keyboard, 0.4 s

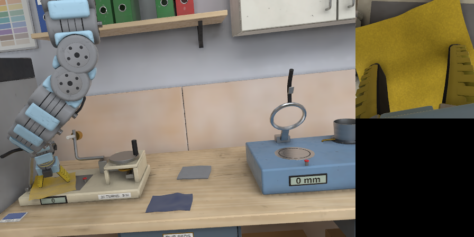R -582 462 1132, -13 87 48, 96 0 26, 85. Base. Camera 517, -2 21 98, 99 11 0

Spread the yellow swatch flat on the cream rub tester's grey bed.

> f10 x1
